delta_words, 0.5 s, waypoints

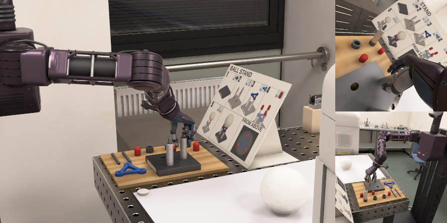R 33 511 1462, 4 100 -7, 77 1 63, 31, tips 13 17 105, 19 60 105, 5 61 106, -8 34 51, -18 35 46. Base. Camera 596, -1 27 96, 100 3 0

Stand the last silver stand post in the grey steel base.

R right 2 up 69 away 19 tipaway 1 open 1t499501500i500501500m500501500r500500503l501498505 B500500500
